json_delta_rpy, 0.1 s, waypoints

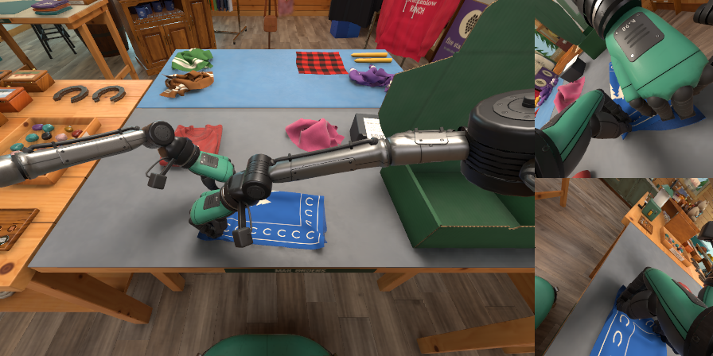R 371 125 17, 0 3 -100, 3 100 3, 0, tips 13 38 125, 18 48 125, 4 48 125, -12 47 122, -28 48 109. L 481 114 17, 0 -3 -100, -3 100 -3, 0, tips 14 -39 126, 21 -50 126, 3 -49 126, -13 -47 122, -28 -49 109. Base. Head 0 43. Camera 132 0 499, 65 0 -76, 0 -100 0

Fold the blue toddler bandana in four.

{"right": {"position": {"x": 0.0, "y": -5.0, "z": 10.0}, "rotation": {"roll": -0.6, "pitch": 0.4, "yaw": -0.1}, "thumb": {"thumb_x": 4.8, "thumb_y": 24.9, "thumb_z": -9.6}, "index": {"index_x": 1.6, "index_y": -11.7, "index_z": -4.7}, "middle": {"middle_x": 0.7, "middle_y": -5.9, "middle_z": -3.0}, "ring": {"ring_x": 0.0, "ring_y": -0.1, "ring_z": 0.0}, "little": {"little_x": 0.1, "little_y": 0.7, "little_z": 0.0}}, "left": {"position": {"x": 0.0, "y": 0.0, "z": 15.0}, "rotation": {"roll": 0.0, "pitch": 0.1, "yaw": 0.0}, "thumb": {"thumb_x": 3.3, "thumb_y": -27.2, "thumb_z": -10.2}, "index": {"index_x": -1.3, "index_y": 11.5, "index_z": -5.1}, "middle": {"middle_x": 2.0, "middle_y": 7.2, "middle_z": -3.9}, "ring": {"ring_x": 0.0, "ring_y": -0.8, "ring_z": -0.8}, "little": {"little_x": 0.1, "little_y": 0.0, "little_z": 0.0}}, "base": {"forward": -0.4, "left": 0.0, "turn_left": 0.0}, "head": {"pan": -0.4, "tilt": 0.0}}
